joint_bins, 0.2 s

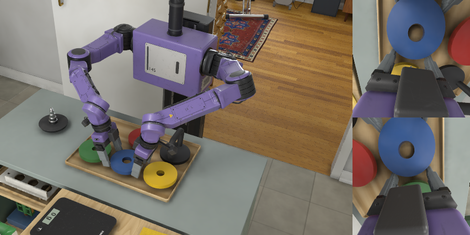R joints 90 11 90 64 -52 -93 -14, 581 38 35, -2 28 -96, 100 7 0, 77. L joints 113 35 58 85 -37 -78 -26, 573 156 36, 1 -21 -98, -100 -7 0, 78. Torso joints 698. Base. Camera 1465 700 1040, -73 -34 -60, -46 88 6

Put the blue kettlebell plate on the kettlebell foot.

128 128 128 128 128 128 128 206 128 127 128 128 128 128 128 206 128 128 128 128
